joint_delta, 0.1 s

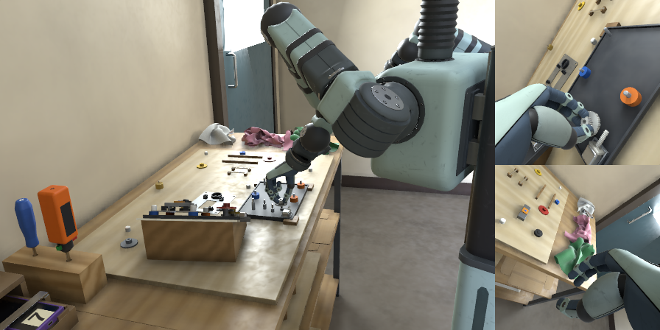R joints 116 99 95 129 84 2 -60, 375 -407 201, 0 0 -100, 100 1 0, 27, tips 12 19 104, 20 60 106, 5 59 106, -8 34 55. L joints 125 -12 46 132 62 21 59, 382 71 53, -1 2 -100, -97 -24 1, 7, tips 13 -31 104, 19 -52 105, 5 -49 105, -9 -36 48. Torso joints 684. Base. Camera -259 858 527, 65 -68 -35, -74 -68 -6

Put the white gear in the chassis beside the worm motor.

R501501501501501499500499t500500500m500500500r500500500 L501499500500500499500493t501494498i500505499m500500500r500501501 B500500500
